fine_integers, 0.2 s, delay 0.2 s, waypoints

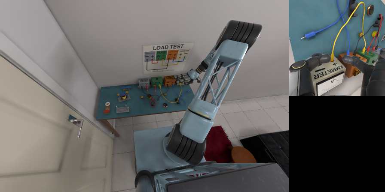R 632 -308 880, 0 52 -86, -4 86 52, 32, tips 0 -29 158, 30 125 156, 0 26 160, -30 125 157. Camera 12 194 1664, 55 -8 -83, -15 -99 0
63227,-30843,87996,-624,30191,8389,3204,0,-2910,15780,3034,12524,15644,0,2624,16019,-3034,12501,15660

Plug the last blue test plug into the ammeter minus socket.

61327,-32314,90248,1567,27997,1470,3175,0,-2936,15799,3034,12536,15575,0,2580,15996,-3034,12493,15669
